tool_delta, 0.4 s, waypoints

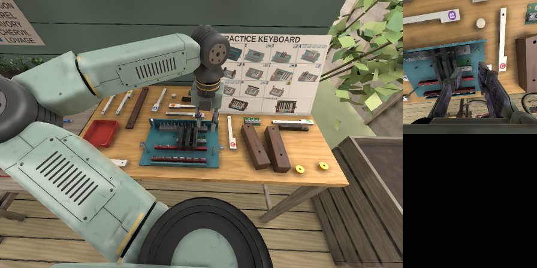R 17 400 364, 0 100 1, 98 0 -17, 35. Base. Camera 496, 0 78 62, 100 0 0

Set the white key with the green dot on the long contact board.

R555640499500499557500
